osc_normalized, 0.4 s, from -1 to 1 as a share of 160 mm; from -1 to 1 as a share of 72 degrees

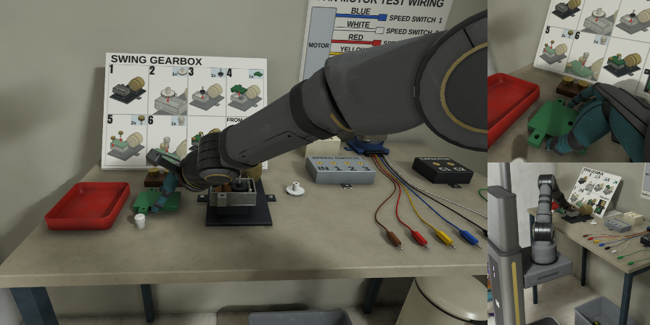R 459 445 868, 3 60 -80, 100 -1 3, 40, tips 13 4 105, 12 77 105, 5 37 53. Base. Camera -33 319 1179, 90 -8 -42, -7 -100 4

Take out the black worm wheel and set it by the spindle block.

[-0.012, -0.093, 0.159, -0.001, -0.001, -0.014, -0.12, 0.000, 0.000, 0.000, 0.000, -0.007, 0.000, 0.000, -0.001, 0.032, 0.000, 0.000, 0.000]
